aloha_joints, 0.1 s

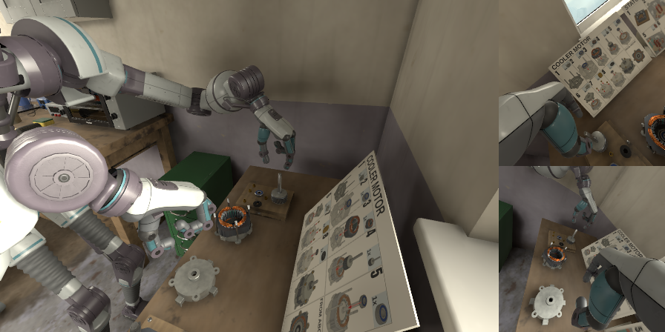R joints 76 54 -52 127 69 -69 9, 592 -107 195, 0 0 -100, 58 82 1, 21, tips 24 29 134, 25 87 136, 8 54 93. L joints 65 54 -35 117 52 -78 27, 701 256 184, 0 1 -100, -95 30 0, 32, tips 22 -22 153, 22 -94 155, 8 -54 93. Torso joints 457. Base. Camera 811 -359 535, -27 82 -51, 96 28 -4
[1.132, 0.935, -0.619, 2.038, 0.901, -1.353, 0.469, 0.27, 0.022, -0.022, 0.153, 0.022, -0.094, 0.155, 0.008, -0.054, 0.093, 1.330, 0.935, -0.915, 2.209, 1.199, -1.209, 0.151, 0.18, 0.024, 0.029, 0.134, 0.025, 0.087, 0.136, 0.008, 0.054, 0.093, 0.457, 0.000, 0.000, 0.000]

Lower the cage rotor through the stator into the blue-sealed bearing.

[1.122, 0.950, -0.629, 1.996, 0.912, -1.300, 0.433, 0.16, 0.022, -0.031, 0.153, 0.023, -0.083, 0.155, 0.008, -0.054, 0.093, 1.328, 0.935, -0.916, 2.208, 1.199, -1.208, 0.150, 0.18, 0.024, 0.029, 0.133, 0.025, 0.087, 0.135, 0.008, 0.054, 0.093, 0.458, 0.000, 0.000, 0.000]
